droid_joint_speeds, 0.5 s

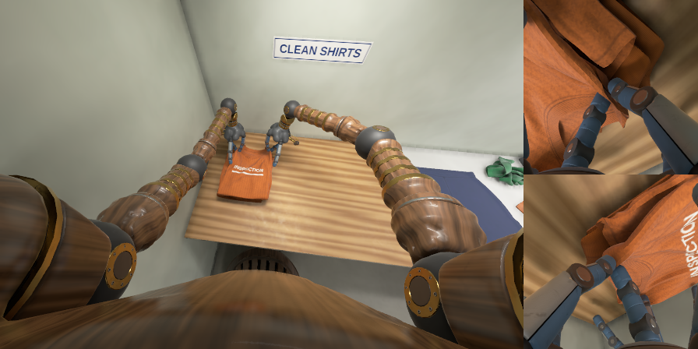R joints 16 67 -97 56 95 -66 -67, 764 6 932, -14 31 -94, -19 93 33, 0, tips 0 -5 181, 116 0 177, 0 13 182, -116 0 177. L joints 12 44 -30 49 25 -98 -90, 776 218 895, -18 -7 -98, 16 98 -10, 1, tips 0 9 182, 118 0 176, 0 -11 183, -127 0 172. Torso joints 543. Base. Head 5 60. Camera 107 6 1771, 49 4 -87, 9 -100 0

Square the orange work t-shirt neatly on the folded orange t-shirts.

[0.01, 0.01, 0.00, 0.02, 0.00, -0.01, 0.01, 1.00, 0.000, 0.000, 0.000, 0.000, 0.000, 0.000, 0.000, 0.000, 0.000, 0.000, 0.000, 0.000, 0.05, -0.05, 0.01, 0.23, -0.02, -0.15, 0.06, 1.00, 0.000, 0.000, 0.000, -0.006, 0.000, 0.002, 0.000, 0.000, 0.000, 0.005, 0.000, 0.001, 0.000, 0.000, 0.000, 0.000, 0.00, 0.00]
